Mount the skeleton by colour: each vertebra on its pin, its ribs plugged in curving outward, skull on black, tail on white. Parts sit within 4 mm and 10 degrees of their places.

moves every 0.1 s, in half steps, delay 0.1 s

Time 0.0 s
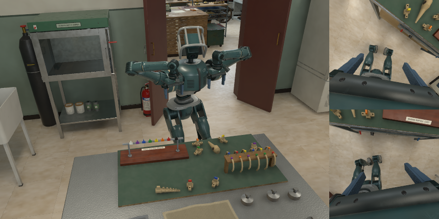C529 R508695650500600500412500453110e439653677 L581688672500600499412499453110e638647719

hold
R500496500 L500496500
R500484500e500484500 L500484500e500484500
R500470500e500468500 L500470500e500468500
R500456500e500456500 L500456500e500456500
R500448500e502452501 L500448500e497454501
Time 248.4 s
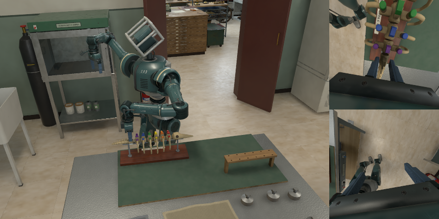C529 R370666705500600500438500578110e384625778 L440726576500600501512501401028e514672563

L513426498500486500500e509472500
L532414495498464499500e530468503
L551414495498438499540
L560430495500422500540
L562452496500414500540
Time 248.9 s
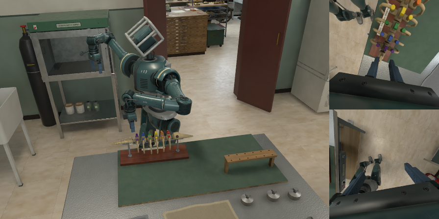C529 R370666705500600500438500578110e384625778 L446708576500600500537500407030e520665564

L560470495501410498540
L559476494501410498500
L559478494501412498500
L560480495499414497500
L558480496498422499500
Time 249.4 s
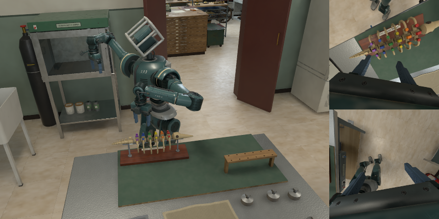C529 R370666705500600500438500578110e384625778 L462698574500600500592500461075e535663569

L550482496500434500500
L539486497500454500500
L524492498501472498500
L513496498501486498500
L503498499500496500500
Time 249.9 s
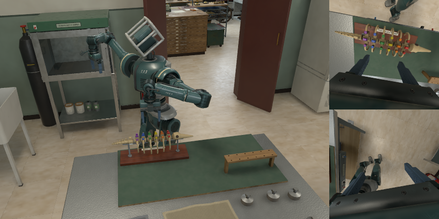C529 R370666705500600500438500578110e384625778 L474694573500600500599500511079e545663576

L500500500
hold
hold
hold
hold
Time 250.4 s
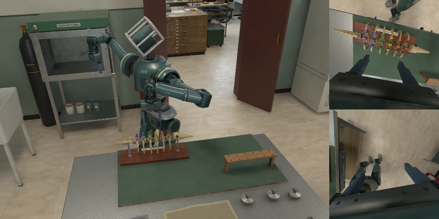C529 R370666705500600500438500578110e384625778 L474694573500600500599500513079e546663576

hold
hold
hold
hold
hold
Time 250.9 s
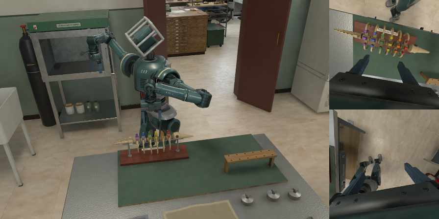C529 R370666705500600500438500578110e384625778 L474694573500600500599500513079e546663576

done
